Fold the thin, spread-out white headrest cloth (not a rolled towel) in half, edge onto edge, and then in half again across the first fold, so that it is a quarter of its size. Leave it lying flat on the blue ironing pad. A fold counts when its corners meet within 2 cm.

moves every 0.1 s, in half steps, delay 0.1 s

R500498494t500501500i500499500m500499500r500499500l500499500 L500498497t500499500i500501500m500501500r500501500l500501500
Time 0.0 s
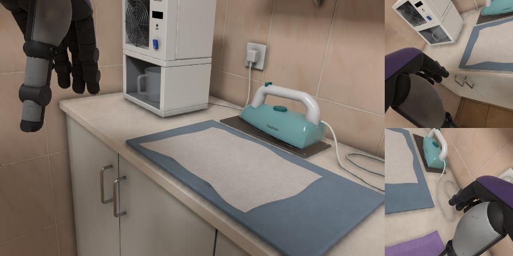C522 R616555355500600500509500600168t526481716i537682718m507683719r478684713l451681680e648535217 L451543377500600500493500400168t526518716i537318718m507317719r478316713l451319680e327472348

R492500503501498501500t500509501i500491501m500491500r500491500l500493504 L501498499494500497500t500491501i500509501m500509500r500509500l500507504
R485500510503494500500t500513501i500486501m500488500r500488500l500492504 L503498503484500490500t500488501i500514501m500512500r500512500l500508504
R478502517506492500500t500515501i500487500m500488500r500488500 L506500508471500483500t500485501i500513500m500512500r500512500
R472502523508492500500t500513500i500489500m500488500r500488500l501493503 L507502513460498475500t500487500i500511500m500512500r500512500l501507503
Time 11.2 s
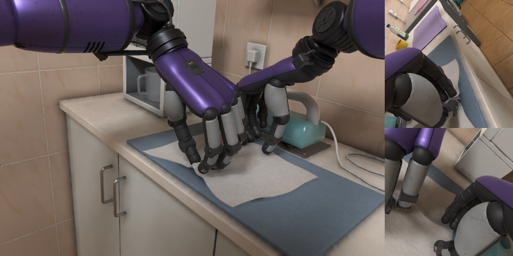C522 R548585442501600501435500576044t526540717i537611719m507610719r478610713l452614691e608479305 L511585409512599510426502567008t527428712i536397716m507392717r478390713l451387691e398513345

R503512494i500494500m500495500r500495500l500495500 L493506493i500504500
Ri500493499m500495500r500495500l500495500 L493508493t501496499i500505499m500503500r500502500l500502500
Ri500492499m500495500r500495500l500495500 Lt501495499i500506499m500504499r500503500l500503500
Ri500493499m500495500r500495500l500495500 Li500506499
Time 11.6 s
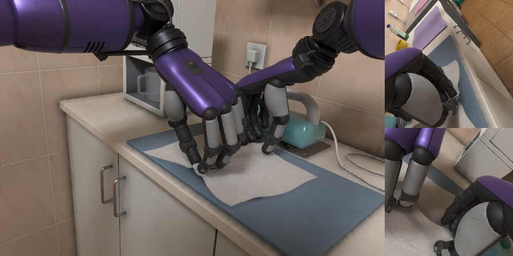C522 R548585442501600502435499576039t526540717i537607720m507603719r478603713l452607691e608480305 L511585409512599509426502567005t528427712i536398717m507394717r478394713l451390691e398513345

Ri500494500m500495500r500495500l500495500 Lt501495499r500502500l500502500
Ri500494500m500495500r500495500l500495500 Lt501494499i500507499m500503500r500502500l500502500
R503510494i500494500m500495500r500495500l500495500 L494508494m500503500
Ri500492499m500495500r500495500l500495500 Lt501493498i499507498m500504499r500502500l501502500
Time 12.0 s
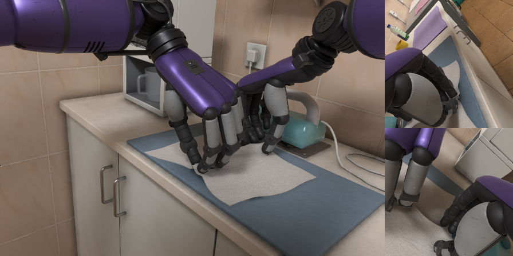C522 R548585442501600502435499576034t527539717i537602720m507597719r478597713l452601691e608479305 L511585409512599509426503567002t528426713i537399717m507396718r478397713l451393691e398513345

Ri500492499m500495500r500495500l500495500 Lt501492498i499508498m500505499r500503500l501503500
Ri500492499m500495500r500495500l500495500 Ll500502500
Ri500493499m500495500r500495500l500495500 L493508493
Ri500493499m500496499 Lt501491497i500510497m500504499r500502500l500502500
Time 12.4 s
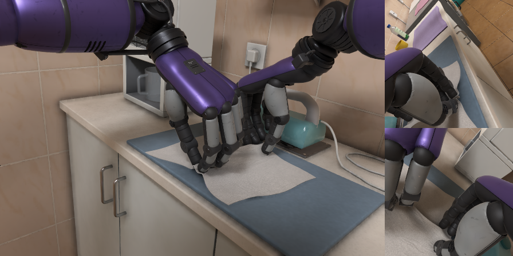C522 R548585442501600502435499576027t526540717i537595720m507591720r478590713l452594691e608480305 L511585409512599509426503568001t527426713i536399718m507398718r478400713l452396691e399513345

R506510494t500507500i500498499m499500500 Lm500504499
Rt501516499i499494498m500498499
R504510496t501525496i499490496m500495498 L493508493t501490497m500504499
Rt502530493i499486495m501492497
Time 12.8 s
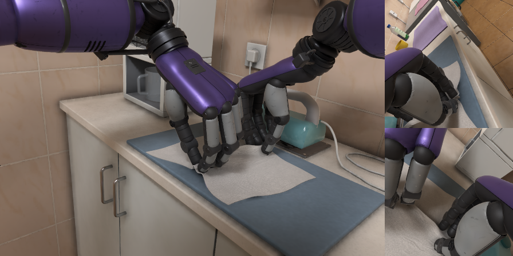C522 R549585442502600501435501576015t527547717i536589719m507588719r478588713l452592691e608479305 L511584409512599509426502567000t527426713i537399718m507399718r478402713l452398691e399513345

Rt501525494i499488497 Li499511497l500501500
Lm501505498r500501500
Rt501519495i499491497
Rt501520495 Lt501489496i500512496r500502500l500501500
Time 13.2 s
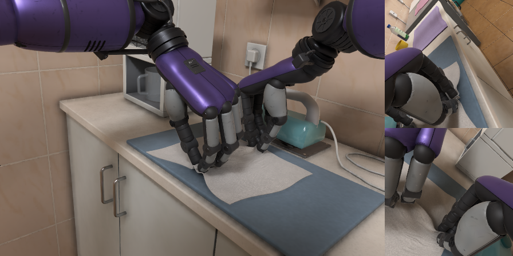C522 R548585442502600500435501576000t527559716i536583718m508583717r478588713l452592691e608479306 L511584409512599509426502568000t527426714i536399719m507400718r478402713l452399691e398513345

hold
hold
Rt501519494
R499498499500500500500
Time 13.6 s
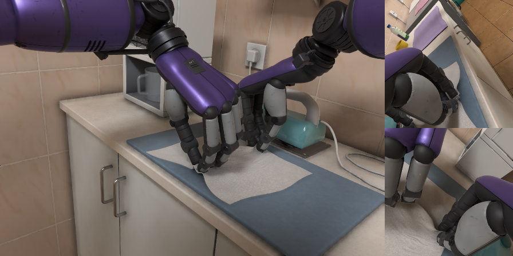C522 R549585442502600501435501576000t528560716i536585719m508583717r478588713l452592691e608479306 L511584409512599509426502567000t527425714i537399719m508401718r478404713l452400691e399513345

R499490499
R499480499503500500500
R500470497
R500470497
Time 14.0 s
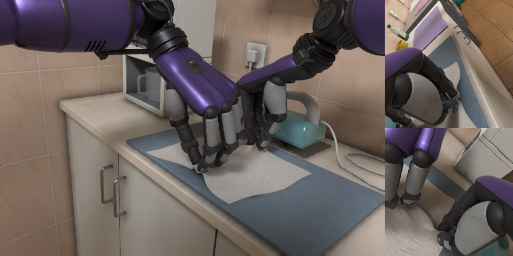C522 R548583442502600501435500576000t527561716i536585719m508583717r478588713l452592691e608478305 L511584409512599509426503567000t527425714i537399719m508401718r479404713l452400691e398513345

R501484499
hold
hold
hold
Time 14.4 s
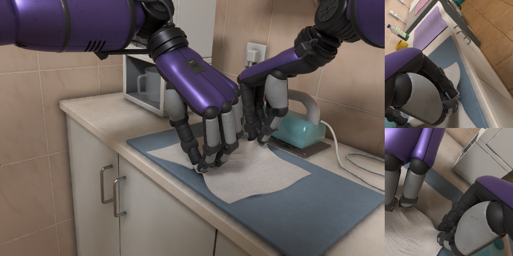C522 R548580442502600501435500576000t527561716i536585719m508583717r478588713l452592691e608477304 L511584409512599509426503567000t527425714i537399719m508401718r479404713l452400691e398513345

hold
hold
R499488499503500500500 L490498496503500500500
R496476499506500503500 L489482497506500500500
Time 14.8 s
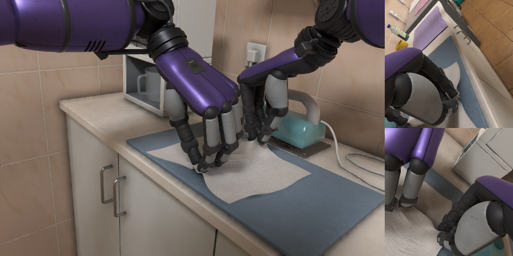C522 R548580442502600502435500576000t527561716i536585719m508583717r478588713l452592691e608477304 L511584409512599509426502568000t528425714i537399719m508401718r479404713l452400691e398513345

R493458502511500505500 L483456500508502497500
R489446503516500504500 L482432502511502494500m500504499
R486440506517500505500 L479424507514502494500
R480440509517500505500 L475428512513502496500t501488496e486460503
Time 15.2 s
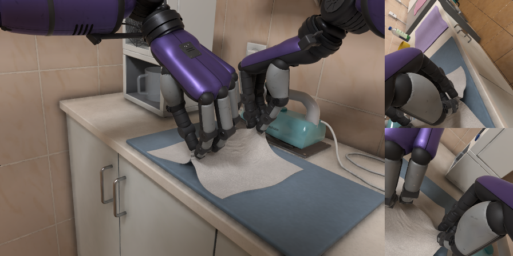C522 R546570444499599511435491575000t528561716i536585719m508583717r478588713l452592691e612475300 L508574411513598517427498568000t528426714i537400719m507401718r478404713l452400691e389509349

R482444513516502504500 L475432515510502496500t501491497i499511497m500503499l500501500e494458500
R479444516516502504500 L473432519510502496500t501489497i499512497
R471440519514500505500 L469434520510502498500t501490497r500501500
R469444520514500503500 L468438522511502500500t500495499i499507498m500501500l500501500
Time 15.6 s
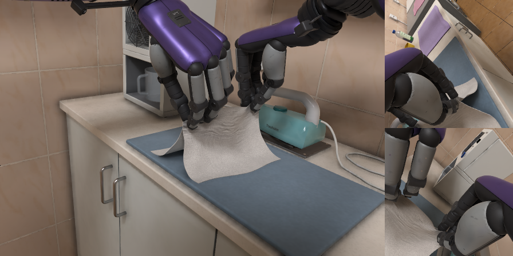C522 R541558448495597523436479574000t527561716i536585719m508583717r478588713l452592691e614471296 L503559416516595526428493569000t527426715i537402719m507403718r478404713l452401691e379498351

R469448526514502503500 L468442525511500500500t500497499i499506498r500502500l500502500
R465448527514502503500 L464446526510500501500t500498500i500505499
R465452525514502503500 L466450526509500503500
R471460522513502501500 L472460523509500503500t500496499i500506498m500502500
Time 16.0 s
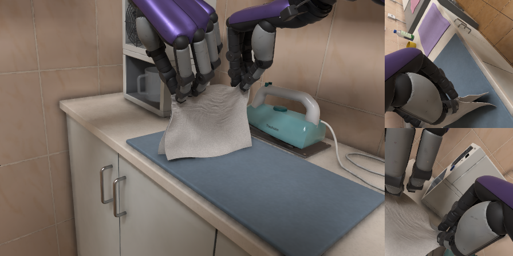C522 R534546455494594533438471572000t528561716i536585719m508583717r478588713l452592691e611467297 L496547423516593534428487568000t527428715i537402719m507403718r479406713l452402691e373490351

R479472516510502501500 L479472516t501492498i499507498m500503500r500501500l500501500
R482480510 L485482510504498501500t501489496i499508497m500503499
R490488504504500501500 L490490504t501492498i499507498r500501500l500501500
Lt501494498r500501500l500501500
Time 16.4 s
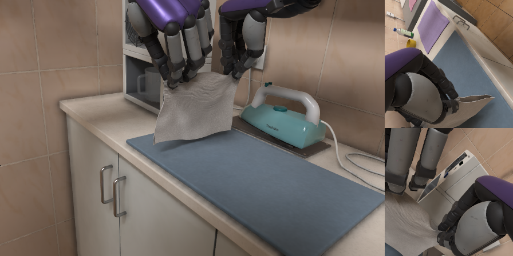C522 R530541460494593537439467572000t528561716i536585719m508583717r478588713l452592691e607463298 L492542427515591538428484567000t527427716i537403719m507405718r479407713l452403691e371486351

R501498496503500500500 Lt500495499i500506498m500501500
L501498496501500501500r500501500
hold
Li499506498l500501500
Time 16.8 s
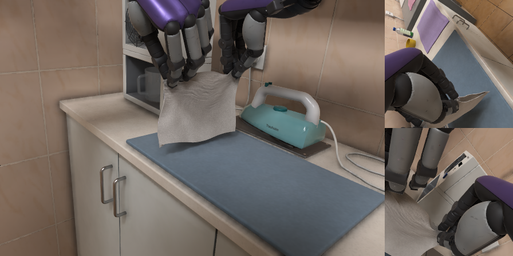C522 R530541460494592539439466571000t528561716i536585719m508583717r478588713l452592691e608463298 L492541427515591538428483567000t527428716i537403719m507405718r479408713l452404691e371486351

Lr500501500
hold
L497498494t501494498i500507498
hold
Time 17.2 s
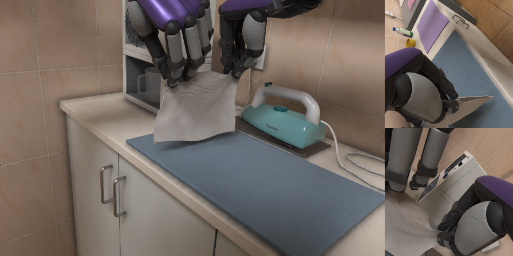C522 R530541460494592539439466571000t528561716i536585719m508583717r478588713l452592691e608463298 L492541427515591538428483567000t526428716i536403719m507405718r479409713l452405691e371485351

hold
Lm500502500
hold
hold
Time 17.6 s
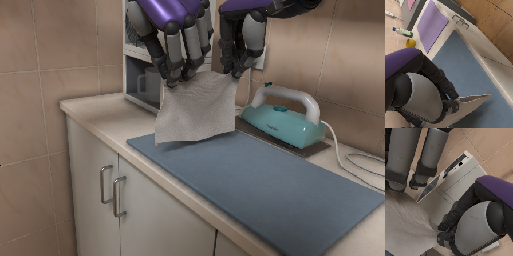C522 R530541460494592539439466571000t528561716i536585719m508583717r478588713l452592691e608463298 L492541427515591538428483567000t527428716i537403719m507405719r479409713l452405691e370485351

Ll500501500
hold
hold
hold
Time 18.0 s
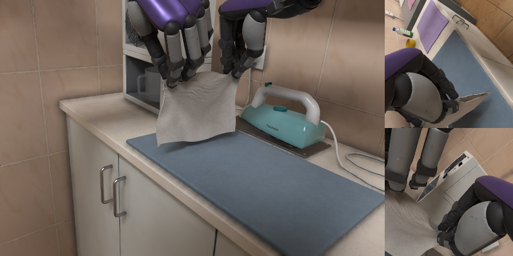C522 R530541460494592539439466571000t528561716i536585719m508583717r478588713l452592691e608463298 L492541427515591538428483567000t527428716i537403719m507406719r479409713l452406691e370486351

hold
hold
hold
hold
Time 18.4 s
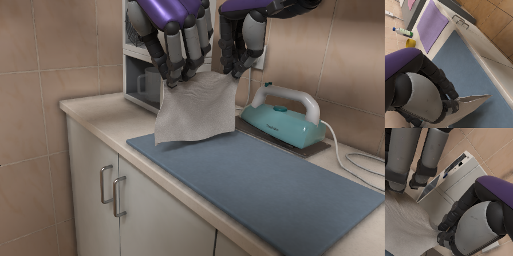C522 R530541460494592539439466571000t528561716i536585719m508583717r478588713l452592691e608463298 L492541427515591538428483567000t527428716i537403719m507406719r479409713l452406691e370486351

hold
hold
hold
hold
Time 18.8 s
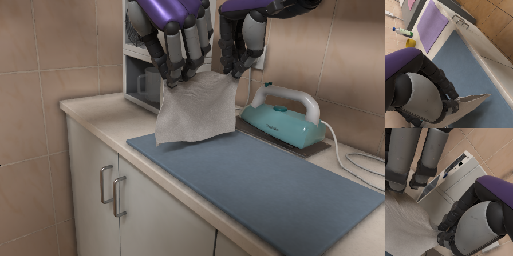C522 R530541460494592539439466571000t528561716i536585719m508583717r478588713l452592691e608463298 L492541427515591538428483567000t527428716i537403719m507406719r479409713l452406691e370486351

hold
hold
hold
hold
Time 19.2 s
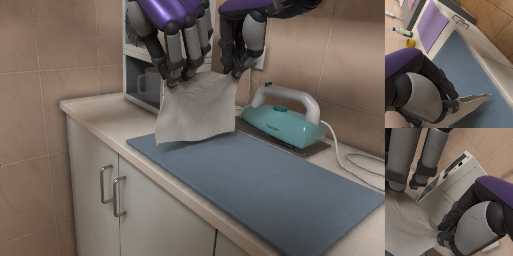C522 R530541460494592539439466571000t528561716i536585719m508583717r478588713l452592691e608463298 L492541427515591538428483567000t527428716i537403719m507406719r479409713l452406691e370486351

hold
hold
hold
R508504486 L508506486501500501500
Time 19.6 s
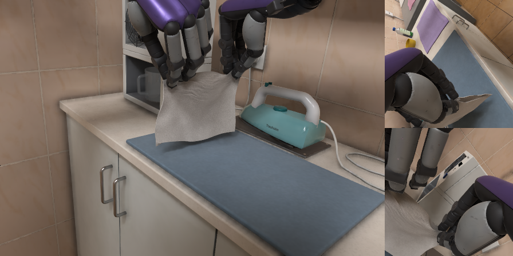C522 R530541460493592539439466571000t528561716i536585719m508583717r478588713l452592691e608463298 L492541427515591538428483567000t527428716i537403719m507406719r479409713l452406691e370486351

R519514474 L521514476500500503500
R533526460501500501500 L536524460500500506500t501492498i499507498
R543532450501500504500e534538485 L546528450502498507500t501489497i499509498m500502499
R546532444e542550480 L547530443502498507500t501492498i499508498r500501500
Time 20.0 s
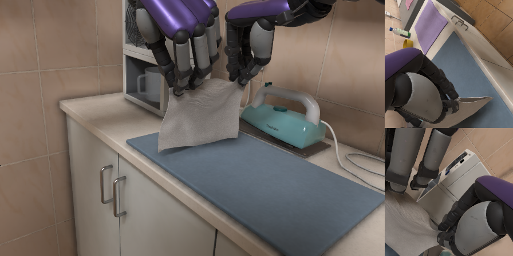C522 R535545454493592540439465571000t528561716i536585719m508583717r478588713l452592691e612463294 L497546421512592538428482567000t527428716i537404720m507406719r479409713l452406691e373486351

R546528444499498504500e545560480 L547526440500500506500t501488496i500510497m500503499l500501500
R549528444496498504500 L547526443500500506500t502485495i500511496m500504499r500502500
R550532445494498506500 L546530444502498507500t502483494i499512495m500504498
R549538447493496507500 L546534444502498507500t502481493i499514495m500504498
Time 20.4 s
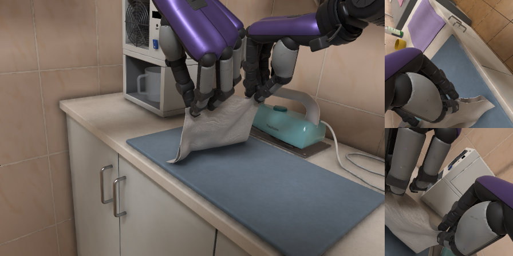C522 R545552442490591541440462570000t528561716i536585719m508583717r478588713l452592691e623469283 L507553410505592538428477566000t527428717i537404720m507408718r479410713l452407691e380486349

R544542448493496507500 L546540447503500508500t502478492i498515494m500505498
R543546453493498507500e525566488 L542544451502500510500
R540548456496496507500e521558487 L539548451502498510500
R540552456496496507500e520560488 L536550454503498508500i499516494m501504498l500501500
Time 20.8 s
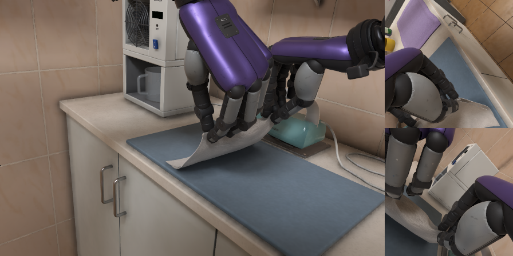C522 R554562432484591538440461570000t527561716i536585719m508583717r478588713l452592691e634482272 L516562399497592540430470564000t526427716i536403720m507409718r479411713l452407691e390487346

R539554457497498506500e515556493 L538554456504498507500
R539556457499498507500e514556491 L538552456504498507500
R536554457499498507500e514556488 L536552454504500507500e558546481
R536544460e510544490 L533542457503500506500e551554482
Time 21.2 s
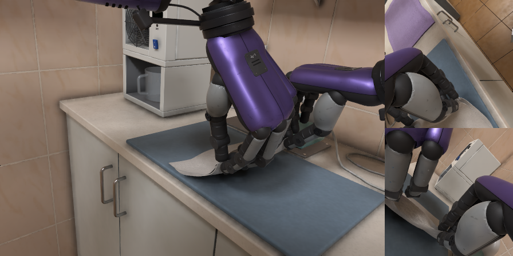C522 R562574423479590538441458568000t527561716i536585719m508583717r478588713l452592691e640492263 L524574390489590542431463562000t526427716i537403720m507409718r479411713l452408691e401490342

R532534461497498503500e504536496 L529534459503500503500e542548485
R524522470497498503500e500522506 L521522470501500501500
R517514480 L515514479
R508506489 L507506487501500499500
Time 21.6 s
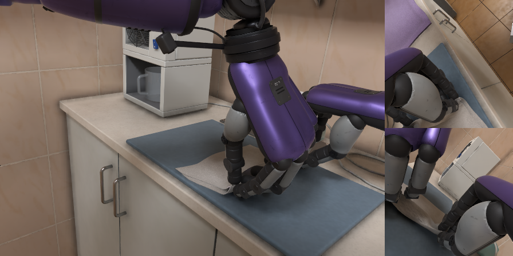C522 R568581416476589538441456568000t527561716i536585719m508583717r478588713l452592691e644500255 L530581383485589543432459561000t526427716i537403720m507409718r479411713l452408691e410495338

hold
R500496497 Lt502482494i499515495m500503499
Lt502488496i499512496m500501499
Lt501493498i500510497
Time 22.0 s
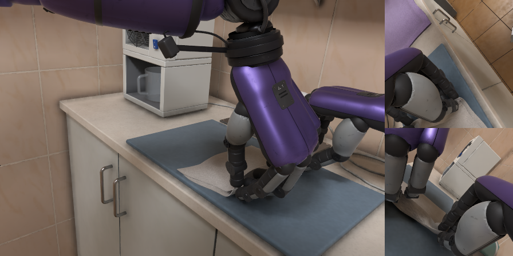C522 R569582415476590537441456568000t527561716i536585719m508583717r478588713l452592691e644500254 L531582383486589544432459560000t526427717i537403720m507409718r479411713l452408691e410495338

Lm500501500
Rt500513496i500497498m500504500r500505500l499505500 Lt501498499i500505498m500497501r499496500l499496501
Rt499504499i500511501m499515501r500511500l498512500 Lt500507500i499497499m500491501r499488500l499490501
Rt499497502i500510499m499519502r500516500l500514500 Lt500514501i499490500m500487501r500490499l500489500
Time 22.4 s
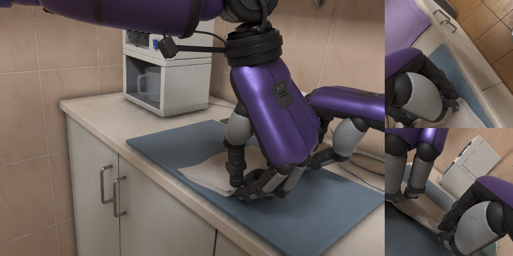C522 R569582415476590537441457568000t527562716i537587719m508586717r478591713l451594691e644500254 L531582382486589544432459561000t526428717i537404720m507407719r478408713l451405691e410495338

Rt499493502i500517501m500516501r500511499l499512500 Lt500514501i500489500m500488500r500488500l501491499
Rt499494502i500514500m500509501r500508500l501508500 Lt500509501i500493500m500494500r500492501l501491500
Ri500509501 Lt500503500r500494501l500493500
Ri500502500
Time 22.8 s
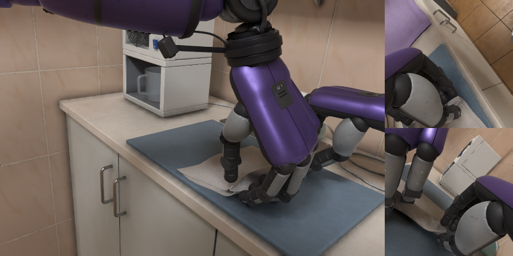C522 R569582415476590537441457568022t526558717i537606719m507605719r478605712l451610691e644500254 L531582383486589544432459561022t526442718i537394719m507394719r478394713l452392691e410495338

hold
hold
R503490494t500496500i500504500m500504500r500505500l500504500 L501482493499500499500t500504500i501494500m500496500r500496500l500496500
R506482491t500488500i500512500m500513500r500513500l500512500 L503462489497502494500t500513500i500487500m500487500r500487500l500487500
R508474486499500499500t500484500i500516500m500516500r500513500l501515500 L497436483501510493500t500519500i500480500m500484500r500481500l501483500
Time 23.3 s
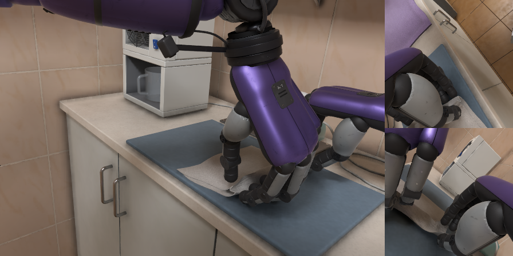C522 R569582415476590537441457568024t526557718i537607719m507607719r478608713l452612691e644500254 L531581382486589543432460561025t526443718i537392719m507393719r478392713l452389691e410495338

R508470483496500499500m500512500r500512500l500512500 L488424480507518490500i500486500m500486500r500486500l500485500
R505470483493500496500 L481438485515528490500m500492500r500493500
R504470484493500496500 L476464490522536491500
R500474483491498494500 L473482493524540495500
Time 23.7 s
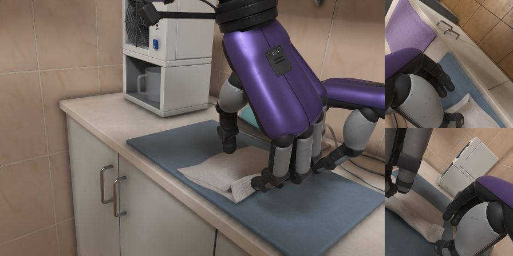C522 R571576412477591535441459569055t526541718i537623720m507623719r478623713l452627691e645497251 L530567379499587550438460567061t526462718i537374719m507375719r478374713l452370691e399487342

R497476480489498495500 L473486496523540497500
R493476482489498495500 L475488498523540497500
R491478483490498493500 L472492500523540500500
R487486482490500493500 L473494502523542500500
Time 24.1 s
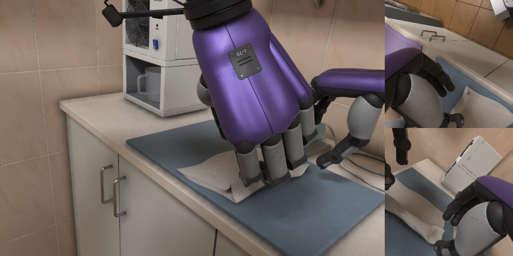C522 R571571408479594528439465571056t526541718i537623720m507623719r478624713l452628691e644491251 L526563379521574564457448574063t526462718i537374719m507374719r478373713l452369691e385484347

R484488482490500493500 L476494502523542500500
R481492482490500493500 L475494503521540501500
R479494482490500493500 L475494506523540502500
R478498479490500493500 L476492507524540504500
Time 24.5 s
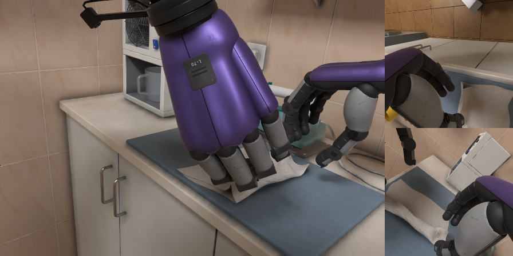C522 R568570405484596521438473574056t526541718i537623720m507623719r478624713l452628691e642484253 L522561380544561566480434573063t526462718i537374719m507374719r478373713l452369691e372485350

R477498478493500493500 L476490510523538505500
R474498478493500493500 L478488512524538507500
R474500478491500494500 L478488512527538507500
R476502479493500496500 L478490512527536507500
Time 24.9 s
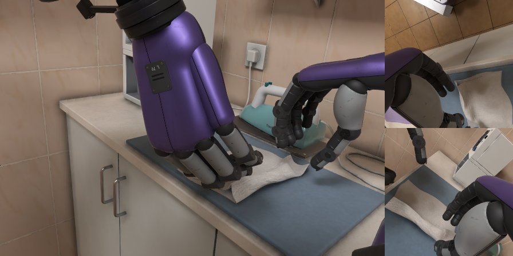C522 R563570400488598515437481576056t526541718i537623720m507623719r478624713l452628691e640478255 L518558382563549560504421561063t526462718i537374719m507374719r478373713l452369691e362485352

R477506478494502494500e475468540 L479490513526536505500
R478504479496502496500e477470536 L482490513526536505500
R481502482497500497500 L480490514528536505500
R487504485496500496500 L480490514528536505500
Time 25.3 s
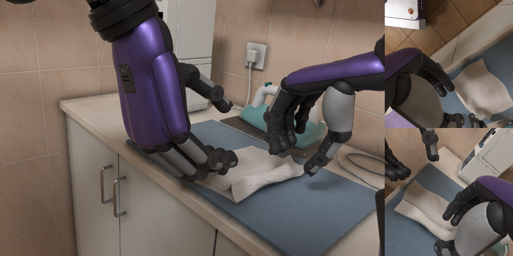C522 R558571396492599511438486577056t526541718i537623720m507623719r478624713l452628691e637471256 L515555385578540549521410539063t526462718i537374719m507374719r478373713l452369691e353486353

R490504487 L482488516530536504500
L482490516528536502500
R497496494 L482492516527538504500
L483494517527538504500
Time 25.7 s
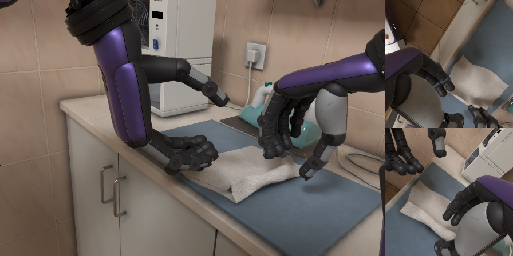C522 R556573394494599509438489577056t526541718i537623720m507623719r478624713l452628691e635468257 L512553387589532532531405510063t526462718i537374719m507374719r478373713l452369691e343487353

L485494519528536502500e467520502
R500498497 L485496521530536501500
L485496521530536504500
L486498523530536507500
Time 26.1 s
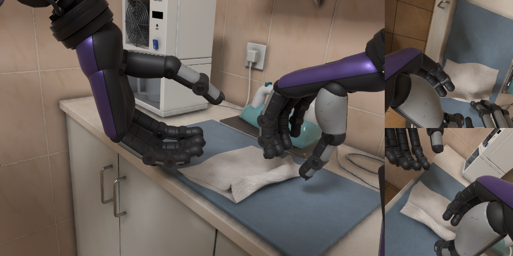C522 R556572394493599509438489577056t526541718i537623720m507623719r478624713l452628691e635468257 L509552390595529511531407479063t526462718i537374719m507374719r478373713l452369691e335489353

L490496524530536507500
L495498526530534509500
L496498527531532511500
L499498524533532512500
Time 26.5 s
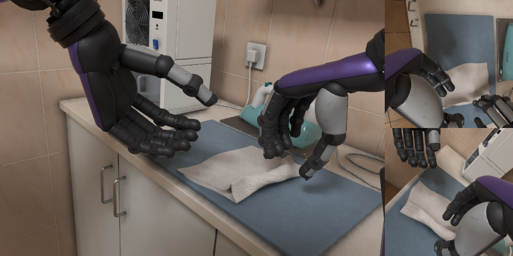C522 R555572394493599509438489577056t526541718i537623720m507623719r478624713l452628691e635468257 L506552395593535490526417451063t526462718i537374719m507374719r478373713l452369691e331492353

L502496524534530514500
L503496525534528514500
L505496524533528515500
L505498524533528515500
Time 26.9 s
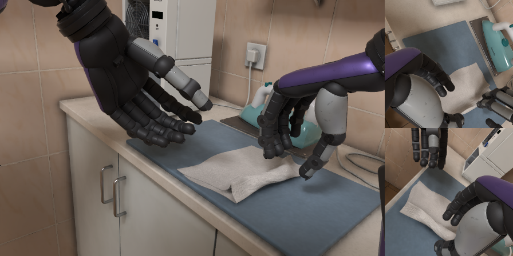C522 R556572394493599509438489577056t526541718i537623720m507623719r478624713l452628691e635468257 L506553401584548477517435426063t526462718i537374719m507374719r478373713l452369691e334491353

L507498524534528514500
L510500521534528514500e535502504
L510500521534528516500e540498502
L512500520534528516500e540502502
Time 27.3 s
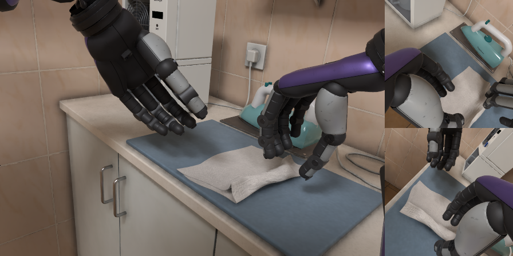C522 R556573394493599509438489577056t526541718i537623720m507623719r478624713l452628691e635468257 L506555406571564471503457410063t526462718i537374719m507374719r478373713l452369691e339489353

L513502518534528516500e544506504
L516506518534530516500e542508502
L519506515533530515500
L519510515533528518500
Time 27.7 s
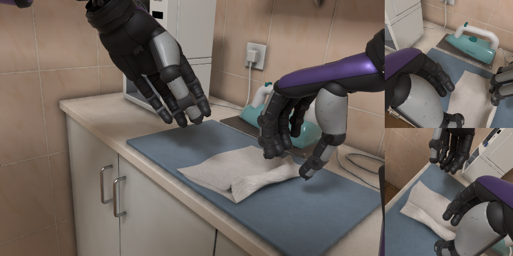C522 R556572394493599509438489577056t526541718i537623720m507623719r478624713l452628691e635468257 L508557411554580473483479404063t526462718i537374719m507374719r478373713l452369691e346486353

L521514515533526521500
L523514514533526521500
L523514511533526521500
L523516511534526522500
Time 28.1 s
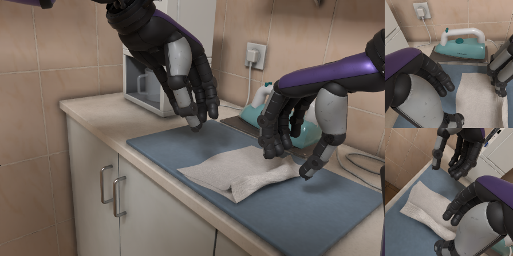C522 R556573394493599509438489577056t526541718i537623720m507623719r478624713l452628691e635468257 L511561416535592482462497408063t526462718i537374719m507374719r478373713l452369691e356485353

L523518511534526522500
L523516508531524519500
L521516507527520518500e549526498
L517512503521516512500e533546504
